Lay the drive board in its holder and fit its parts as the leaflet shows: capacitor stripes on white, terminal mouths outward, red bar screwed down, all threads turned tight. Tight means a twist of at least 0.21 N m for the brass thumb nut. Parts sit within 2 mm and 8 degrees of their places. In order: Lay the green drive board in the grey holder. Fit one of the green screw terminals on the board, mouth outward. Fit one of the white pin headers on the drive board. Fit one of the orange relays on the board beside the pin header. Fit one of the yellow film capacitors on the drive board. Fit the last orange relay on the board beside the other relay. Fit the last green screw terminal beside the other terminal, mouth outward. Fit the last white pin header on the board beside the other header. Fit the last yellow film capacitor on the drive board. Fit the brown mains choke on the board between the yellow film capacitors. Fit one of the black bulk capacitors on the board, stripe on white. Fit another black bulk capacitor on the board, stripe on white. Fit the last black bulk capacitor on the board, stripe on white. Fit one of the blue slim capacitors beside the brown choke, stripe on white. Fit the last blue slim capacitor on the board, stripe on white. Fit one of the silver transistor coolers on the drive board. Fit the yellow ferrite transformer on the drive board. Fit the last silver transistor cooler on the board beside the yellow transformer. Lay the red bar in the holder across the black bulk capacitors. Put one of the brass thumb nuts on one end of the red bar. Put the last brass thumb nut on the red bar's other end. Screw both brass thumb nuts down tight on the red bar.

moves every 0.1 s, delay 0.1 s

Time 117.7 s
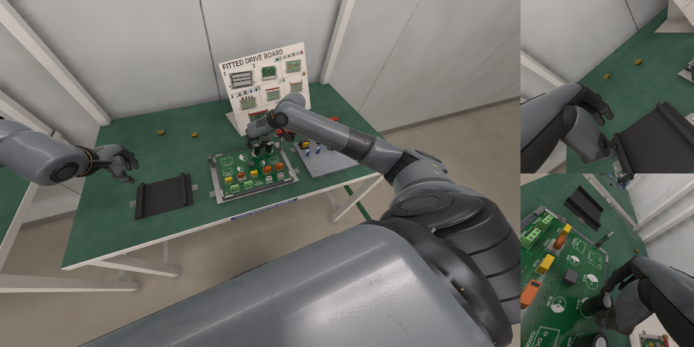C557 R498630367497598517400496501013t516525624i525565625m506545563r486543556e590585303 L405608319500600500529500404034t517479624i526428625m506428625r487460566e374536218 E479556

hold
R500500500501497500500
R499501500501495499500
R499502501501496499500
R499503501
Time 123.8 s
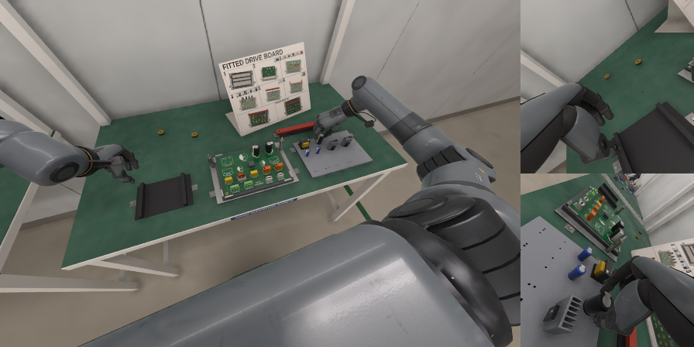C557 R568635386495598517400497491015t517524624i525567625m506544574r487540567e602577297 L405608319500600500529500404034t517479624i526428625m506428625r487460566e374536218 E479556

Rt502517495i499481494m500500498r500500498
Rt503527491i497472489m500500497r500500497
Rt504527491m500500497
R500500500t505525492m500500497r500500497
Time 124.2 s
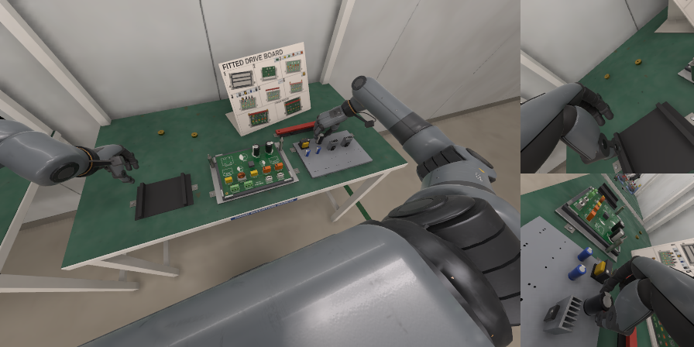C557 R568636386495598517400497491011t514527623i525565625m506544572r487540564e602577297 L405608319500600500529500404034t517479624i526428625m506428625r487460566e374536218 E479556

Rt506523493i498475490m500500497r500500497
Rt506521494i498477492m500500497r500500497
Rt506519495i498479493m500500497r500500497
Rt506517495i499481493m500500497
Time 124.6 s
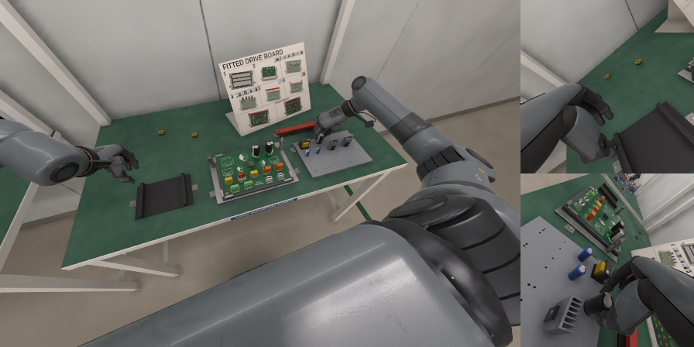C557 R568636386495598517400497491012t514526623i525565625m506544568r487540561e602577297 L405608319500600500529500404034t517479624i526428625m506428625r487460566e374536218 E479556

R500498500t505514497i499485495m500500497r500501497
R500488500t505512497i499486495m500500497
R500476499t504511497i499487496m500501498
R499466499i499488496r500501499
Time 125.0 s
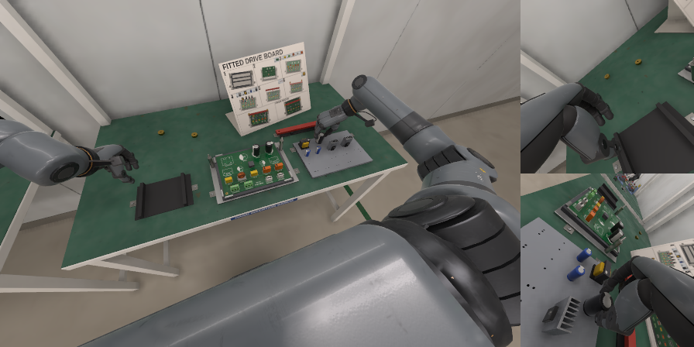C557 R568632386495598517400497491013t516525624i525565625m506544565r487541558e603575297 L404608319500600500529500404034t517479624i526428625m506428625r487460566e374536218 E479556

R496460498t503514497i499487496m500501499
R483464494t503518495i499483494r500501499e507485500
R469473491499501500500t503520494i498481493e506488498
R458485488499502500500
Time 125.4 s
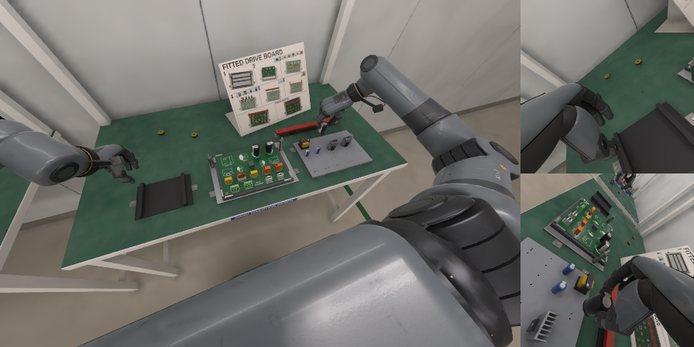C557 R562616384496598517400497491013t516525623i525565625m506545563r486543557e606568296 L404608319500600500529500404034t517479624i526428625m506428625r487460566e374536218 E479556

R451494486500502500500t504520495
R449499485500502501500t505519495
R449500485500502501500
R449500485501502501500
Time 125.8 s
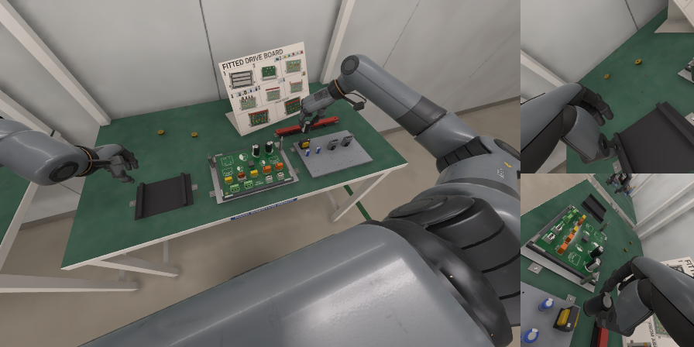C557 R541614378496599516400497495013t516525623i525565625m506545563r486543556e605570297 L405608319500600500529500404034t517479624i526428625m506428625r487460566e374536218 E479556

R449499486501502501500t504518496i498482494
R449499485
R448499485500502500500e486506513
R449500485t504517496i498483494
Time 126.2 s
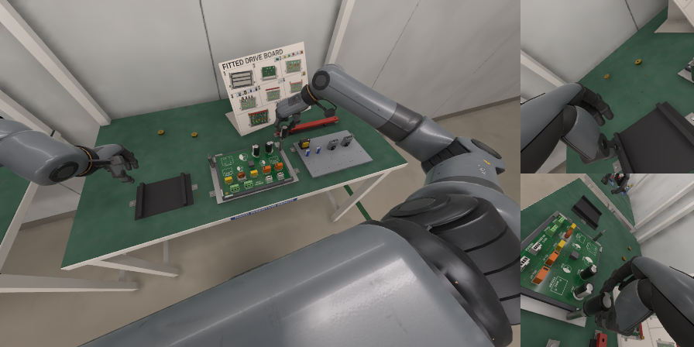C557 R518614372497598517400497497013t516525623i525565625m506545563r486543556e600573301 L405608319500600500529500404034t517479624i526428625m506428625r487460566e374536218 E479556

R449500485501502501500t504516496i498484495
R449501485501502501500t504515496i498485495
R452503486501502501500t504514496
R461509489t504514497i499486496
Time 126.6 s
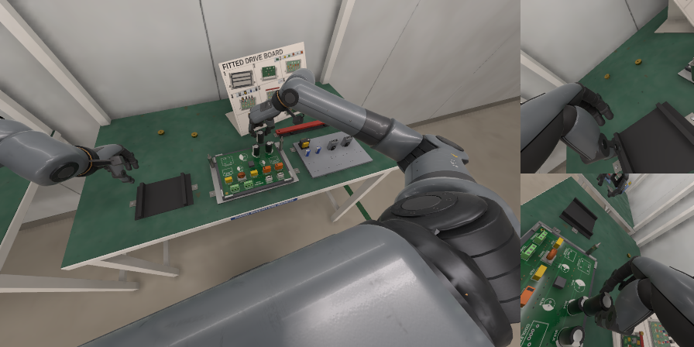C557 R496614366497598518400497500013t516525623i525565625m506545563r486543556e590579308 L405608319500600500530500404034t517479624i526428625m506428625r487460566e374536218 E479556

R473517492500501501500i499486495
R485523496t504515497i499484495
R493526498
R498525499t503516496
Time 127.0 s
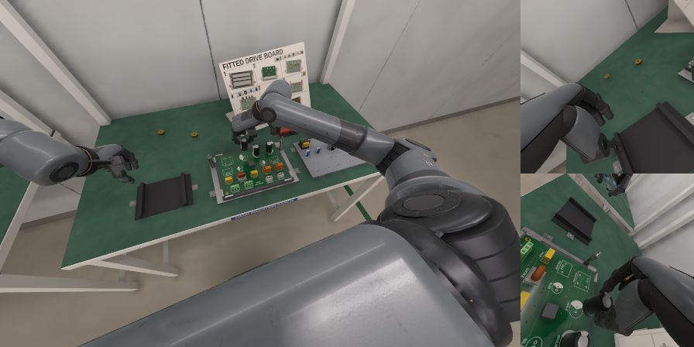C557 R485622363497598517400496502014t517525624i525565625m506545563r486543556e585584309 L405608319500600500529500404034t517479624i526428625m506428625r487460566e374536218 E479556

R500521499
R500511500
Rt503514496i499486495
hold
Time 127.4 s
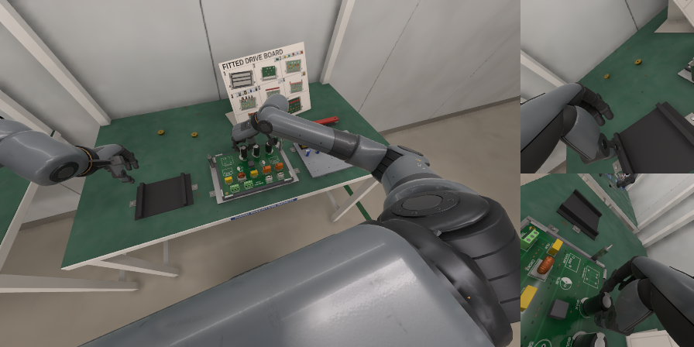C557 R485630363497598518400496502013t517525623i525565625m506545563r486543556e584586307 L405608319500600500529500404034t517479624i526428625m506428625r487460566e374536218 E479556

hold
R499501500501497500500t504518496i499483495
R498502500502494500500t504521494i498481493
R498502500501495500500t504522494i498479492
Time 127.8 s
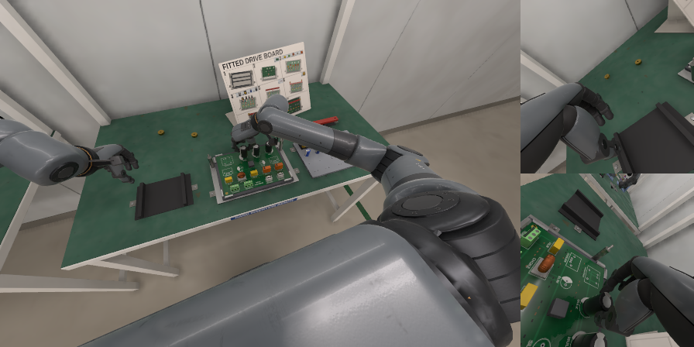C557 R484630363496598519400496497013t517525623i525565625m506545563r486543556e584586308 L405608319500600500529500404034t517479624i526428625m506428625r487460566e374536218 E479556

R499503501t504519495i499480493
R499503501t504518495i498481493
R499502501i498482494
R499502500t504517496i498483494
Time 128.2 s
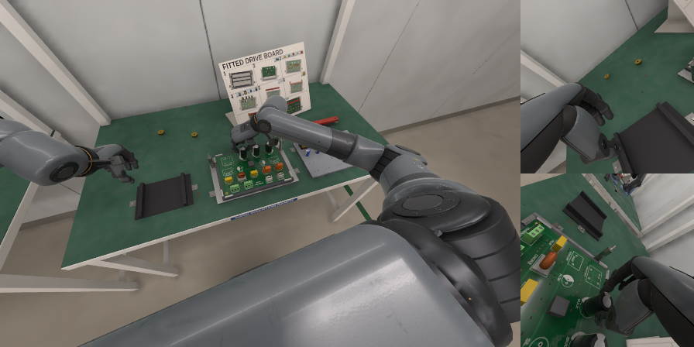C557 R484632363495598519400496495013t516525623i525565625m506545563r486543556e583587308 L405608319500600500529500404034t517479624i526428625m506428625r487460566e374536218 E479556

R500502500t504516496
Ri499484494
hold
Ri499484495
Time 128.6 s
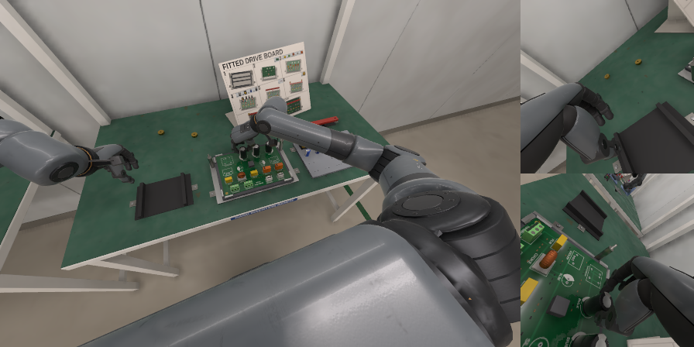C557 R484632363495598519400496495013t517525623i525565625m506545563r486543556e583587308 L405608319500600500529500404034t517479624i526428625m506428625r487460566e374536218 E479556

Rt504518495i499483494
Rt504520495i498481494
R500501499t504519495
R500502499t503514497i499486496
R500502500t501505499i500495498
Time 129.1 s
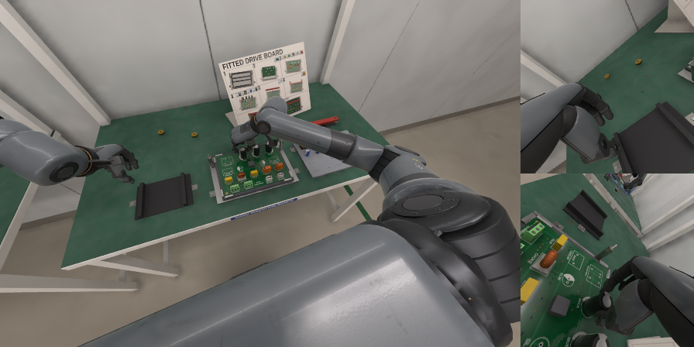C557 R484633363495598519400496495013t517526623i525565625m506545563r486543556e583587308 L405608319500600500529500404034t517479624i526428625m506428625r487460566e374536218 E479556

R500501500500501499500t500499500i500500499
Rt500499500i500501500
R500500500500500500500t500498500i500501500
Rt500498500i500502500
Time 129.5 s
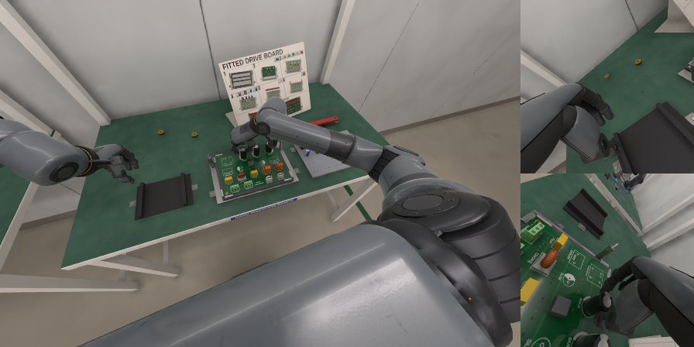C557 R484633363496598519400497496016t516523623i525567625m506545563r486543556e583587308 L405608319500600500529500404034t517479624i526428625m506428625r487460566e374536218 E479556

Rt500496500i500504500
hold
Rt500499500i500503500m500499505r500499504
Rt501501500m500498507r500498506
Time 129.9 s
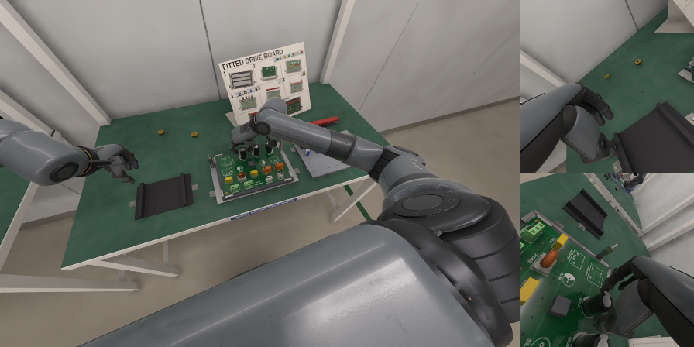C557 R484633363496598519400497496021t516520623i526571625m506545564r487542557e583587308 L405608319500600500529500404034t517479624i526428625m506428625r487460566e374536218 E479556

R500498500m500498507r500498508
R501488500m500500506
R504479500m500501504r500500504
R519481501m500501503r500500502
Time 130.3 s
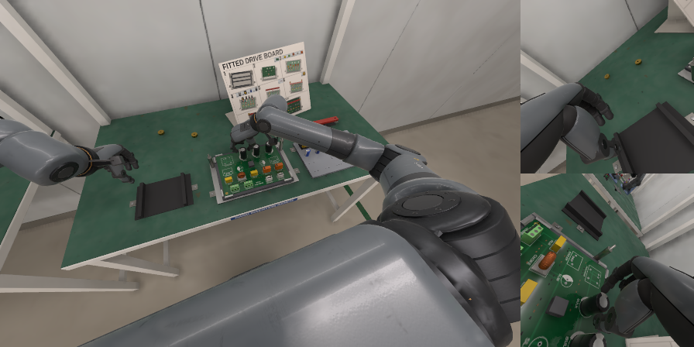C557 R484628363496598519400497496020t517521623i526572625m506543573r487540565e584585308 L405608319500600500529500404034t517479624i526428625m506428625r487460566e374536218 E479556

R536488502t500502500i500496500
R546494502499501501500t500504500i500495500m500500501r500500501
R551498503t500504500
R552500503i500496499
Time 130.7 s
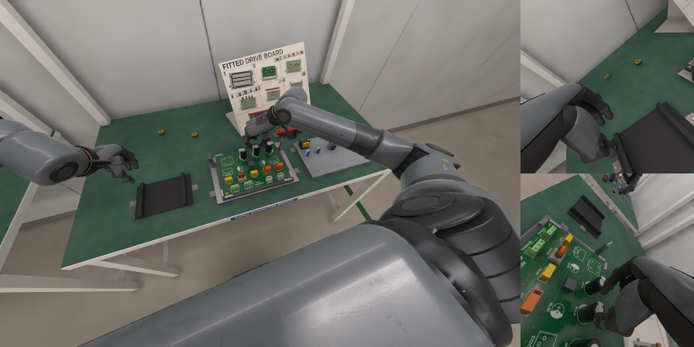C557 R503625364495598519400496497015t517524623i525567625m506544575r487540567e597579302 L404608319500600500529500404034t517479624i526428625m506428625r487460566e374536218 E479556

R550500503t500510498i499489497m500500498r500500498
R550501503499501500500t499500500i500499500m500500501r500499500
R551501503t501504499i500496499m500500499r500500499
R551500503t500496501i501506501m500500501r500500501
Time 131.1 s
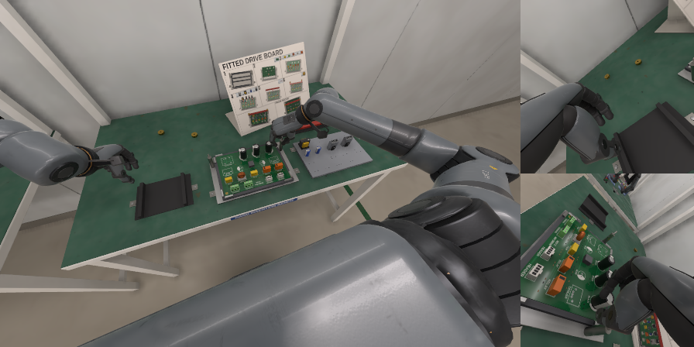C557 R526625365495598518400495498008t517528623i525562624m506544574r487540566e608571292 L405608319500600500529500404034t517479624i526428625m506428625r487460566e374536218 E479556

R551500504499501500500t500498501
R550502504e513485484
R546504503
R531509502499500499500
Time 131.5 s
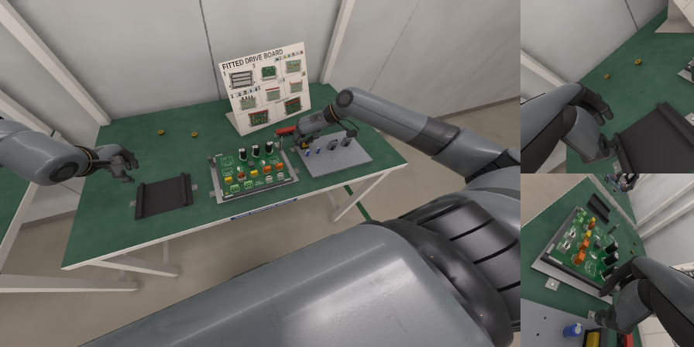C557 R547625367495598518400495499012t517526624i525566624m506544575r487540567e614565284 L404608319500600500529500404034t517479624i526428625m506428625r487460566e374536218 E479556

R515514501
R505511500
R501504500
hold
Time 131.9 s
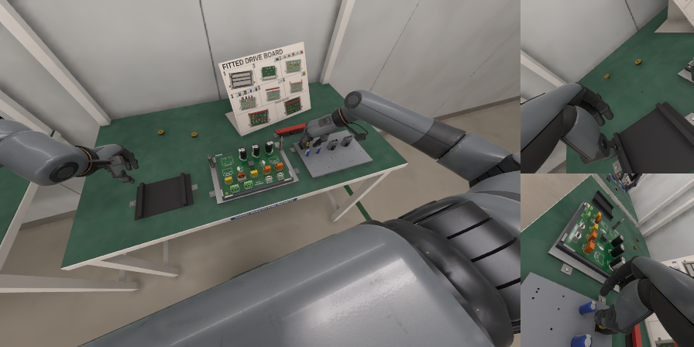C557 R552630367495598517400495499012t517526624i525567624m506544575r487540567e614567283 L405608319500600500529500404034t517479624i526428625m506428625r487460566e374536218 E479556

hold
R500506500500501500500
R500512501499501500500
R500514501
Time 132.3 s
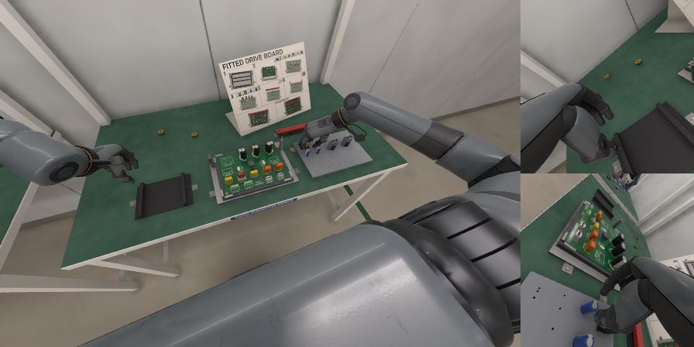C557 R552632367495599517400495500012t517526624i525567624m506544575r487540567e614568284 L405608319500600500529500404034t517479624i526428625m506428625r487460566e374536218 E479556

R500513500
R500512499
R500510500
R500506500
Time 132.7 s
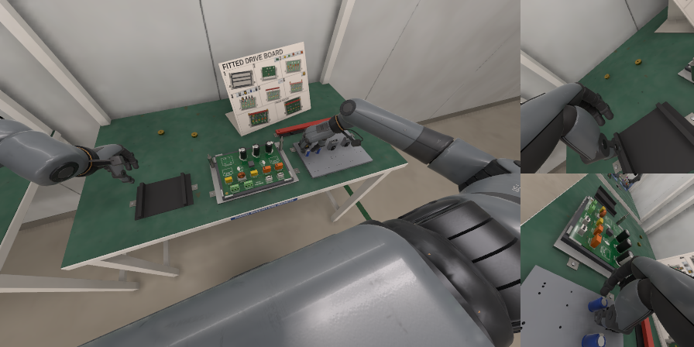C557 R552638367495599516400495500012t517526624i525567624m506544575r487540567e613571284 L405608319500600500529500404034t517479624i526428625m506428625r487460566e374536218 E479556

R500502500
hold
Rt500504500i500499501
Rt500506500i499493501
Rt500506500i500495500
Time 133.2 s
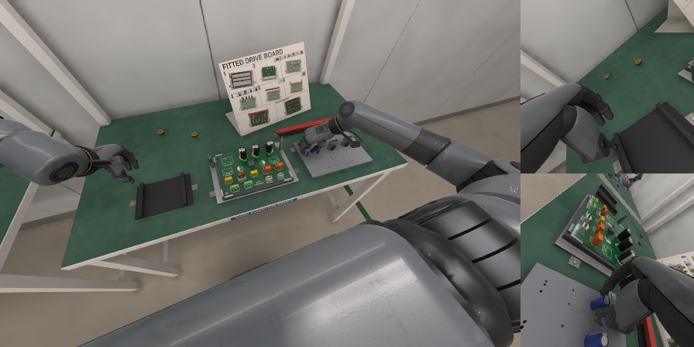C557 R552638367495599516400495500010t517528624i525566625m506544575r487540567e613572284 L405608319500600500529500404034t517479624i526428625m506428625r487460566e374536218 E479556

Rt500505500i499493500
Rt501508498i499491497m500500499r500500499
Rt502518494i498481493m500500497r500500497
Rt503523491i498477489
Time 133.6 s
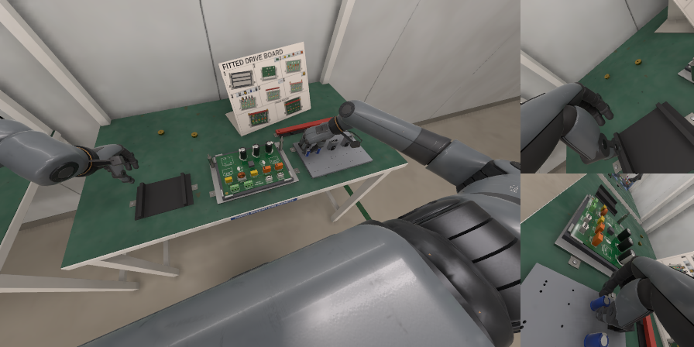C557 R552638367495599516400495500004t516532624i525561626m506544575r487540566e613572284 L405608319500600500529500404034t517479624i526428625m506428625r487460566e374536218 E479556

Rt504520493i499481492m500500497r500500497
Ri498480492m500500497r500500497
Ri499481493m500500497r500500497
Rt506518494i499482493m500500497r500500497
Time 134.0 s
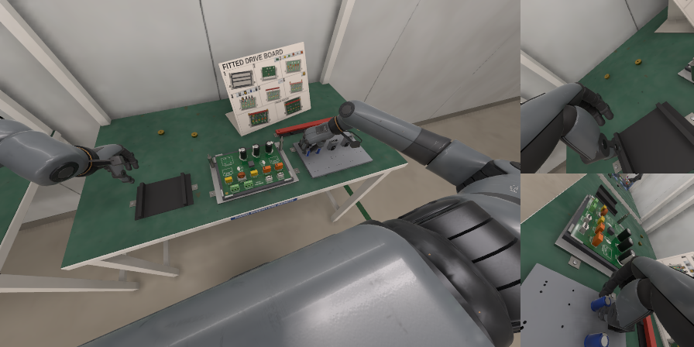C557 R552638367495599516400495500002t514534623i525560625m506544570r487540562e613572284 L405608319500600500529500404034t517479624i526428625m506428625r487460566e374536218 E479556

R500498500t506516495i499483493m500500497r500500497
R499488500t506515496i499484494m500500497
R495478498t505514496i499486495m500500497r500501498
R480478494501501500500t505513496m500500497e503486502
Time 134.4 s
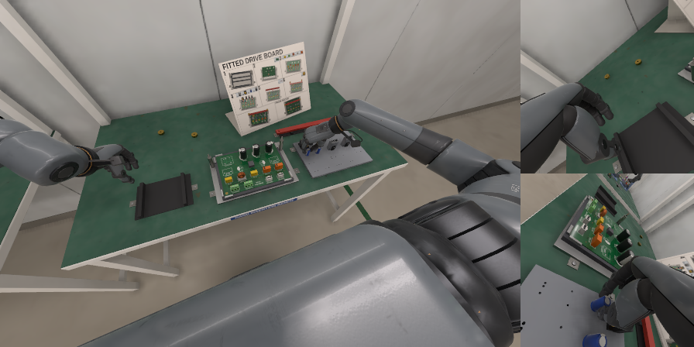C557 R551634367495599516400495500002t515533624i525560625m506544566r487540559e613569284 L404608319500600500529500404034t517479624i526428625m506428625r487460566e374536218 E479556

R463484489500503500500t505513496i499487495m500501498r500501499
R453491486500503500500t504512497i499488496r500501499
R449496486501503501500m500501499r500501499
R448499485501503501500r500501499
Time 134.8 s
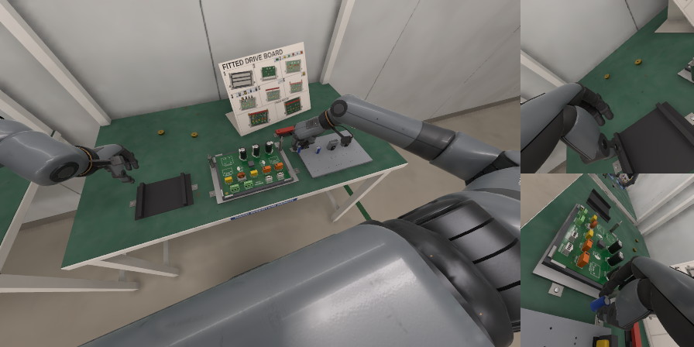C557 R534629362496598517400496503003t516533624i525560625m506545564r487542557e612568287 L405608319500600500530500404034t517479624i526428625m506428625r487460566e374536218 E479556

R448500485501503501500t504511497i499489496
R448500485501503501500
R448500485501503501500t504510497i499490496
R448499485501503501500
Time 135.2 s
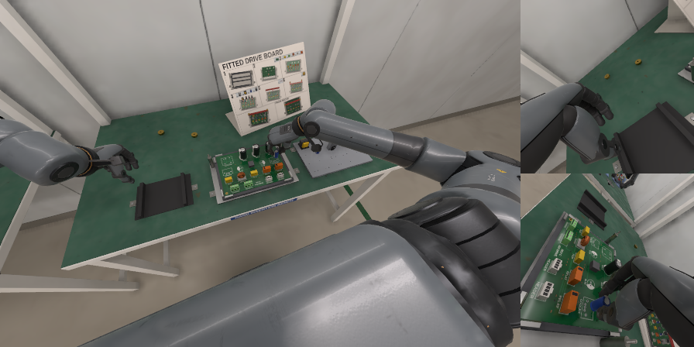C557 R511629356496598518400495508004t516533624i525560625m506545563r486543556e605577293 L404608319500600500530500404034t517479624i526428625m506428625r487460566e374536218 E479556

R448499485501504501500t504511497i499489496
R450500485500504501500t504515496i499486495
R454502486500503501500t504518494i499482493
R469507491
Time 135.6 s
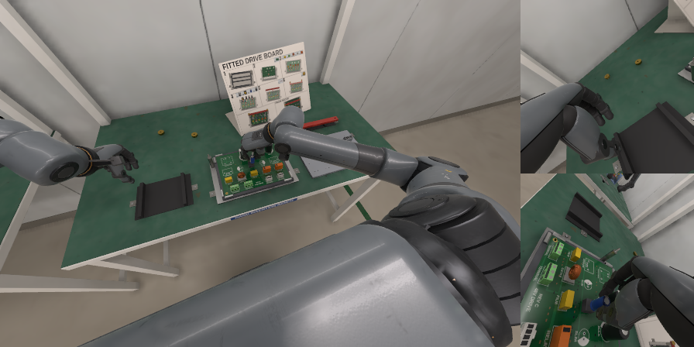C557 R489629350497598519401494514004t517533624i525560625m506545563r486543556e592589300 L405608319500600500530500404034t517479624i526428625m506428625r487460566e374536218 E479556

R484512495
R495510498
hold
hold
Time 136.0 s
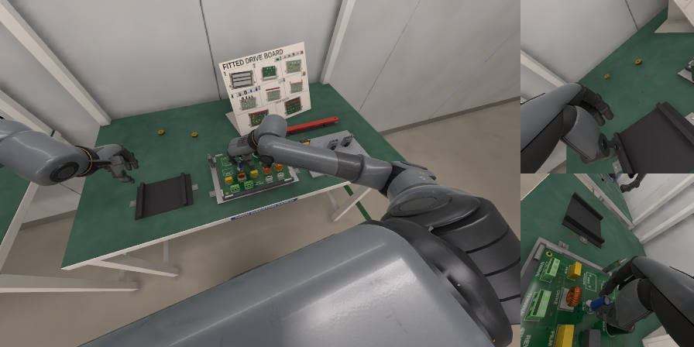C557 R482633348496598519401494514003t516533623i525560625m506545563r486543556e588592300 L405608319500600500529500404034t517479624i526428625m506428625r487460566e374536218 E479556

hold
R500501500
R500503500500499500500
R499504500
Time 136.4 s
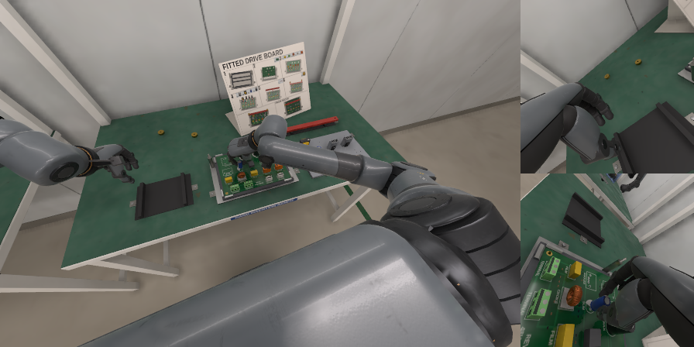C557 R482633348496598519401493514003t516533623i525560625m506545563r486543556e588592300 L405608319500600500529500404034t517479624i526428625m506428625r487460566e374536218 E479556

R499503501
R499502501
R499502501
R500502500
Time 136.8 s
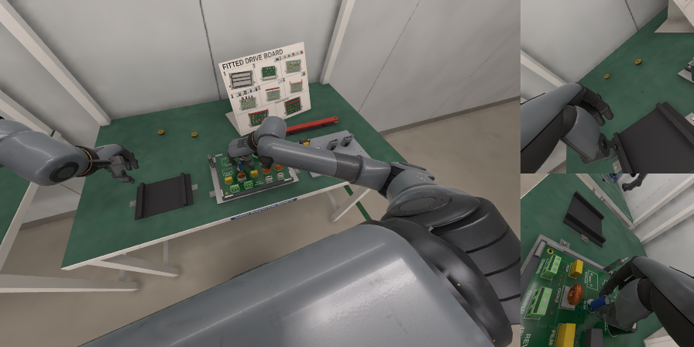C557 R482634348496598519401493513003t516533623i525560625m506545563r486543556e588592300 L405608319500600500529500404034t517479624i526428625m506428625r487460566e374536218 E479556

R501502500
hold
R500501500
hold
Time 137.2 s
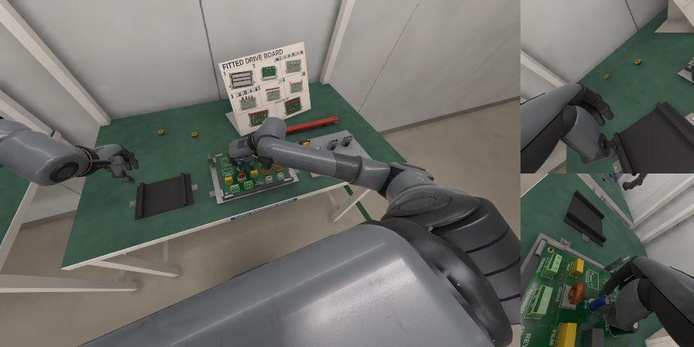C557 R482635348496598519401493513003t516533623i525560625m506545563r486543556e588593300 L405608319500600500529500404034t517479624i526428625m506428625r487460566e374536218 E479556

hold
R500501500500497500500
R500501500500495500500t504513496i499487495
Rt501504499i499496499
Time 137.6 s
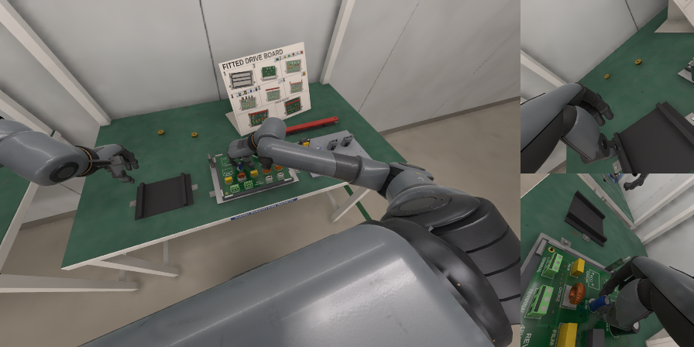C557 R482636348496598519401494510003t516533623i525560625m506545563r486543556e588592300 L405608319500600500529500404034t517479624i526428625m506428625r487460566e374536218 E479556

R500500500t500499500i500501500
Rt500499500i500501500
Rt500498500i500501500
Rt500498500i500502500
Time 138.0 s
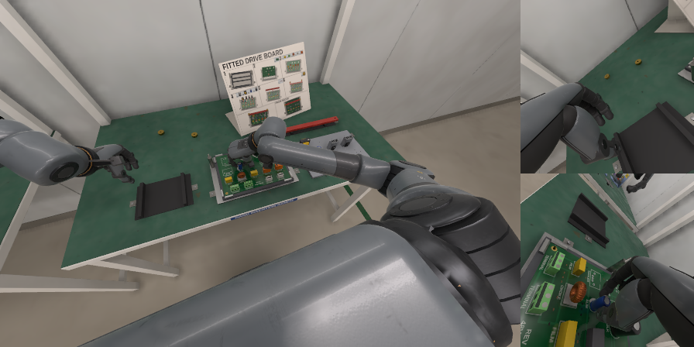C557 R482636348495598519401494509006t516531624i525562625m506545563r486543556e588592300 L405608319500600500529500404034t517479624i526428625m506428625r487460566e374536218 E479556

Rt500495500i500505500m500499502r500499502
Rt501496500m500499505r500499505
Ri500502500m500500506r500499505
Rm500500506r500499506
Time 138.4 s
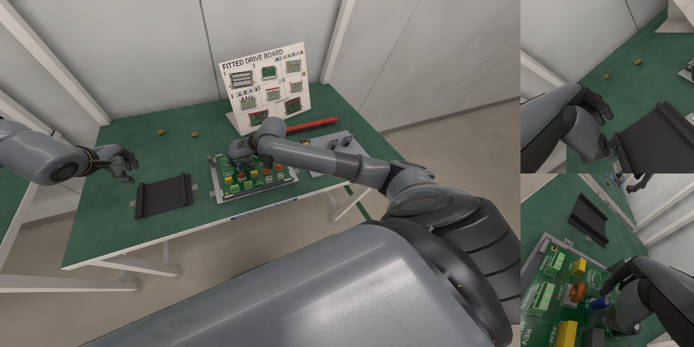C557 R482636348495598519401494509012t516527624i525567625m506544567r487541560e588592300 L405608319500600500529500404034t517479624i526428625m506428625r487460566e374536218 E479556

R500498500m500500506r500499505
R501489500m500499505r500499504
R502479500500501500500
R509476502500509500500r500500501
